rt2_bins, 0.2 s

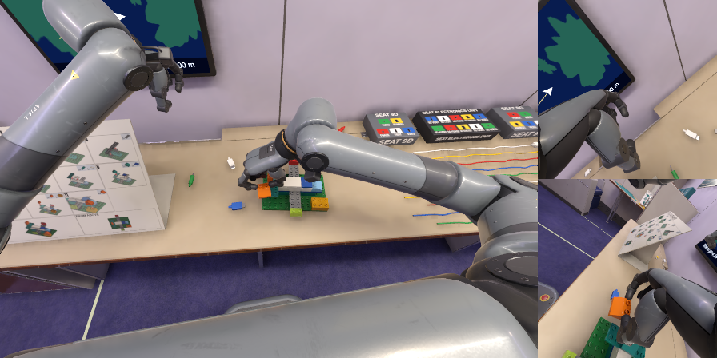R 414 -42 895, 0 -3 -100, 21 98 -3, 15, tips 17 24 108, 26 66 109, 6 45 63, -13 42 57. L 595 144 1041, 1 0 -100, -99 17 -1, 25, tips 17 -18 108, 27 -75 109, 6 -44 75, -13 -40 67. Base. Head -9 56. Camera 120 -11 1364, 55 -9 -83, -16 -99 0

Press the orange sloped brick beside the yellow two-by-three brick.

0 124 108 128 128 129 176 255 128 128 128 128 128 128 128 128 128 128 128 128 128 128 128 128 128 128 189 128 128 128 128 128 128 128 128 128 128 128 128 128 128 128 128 128
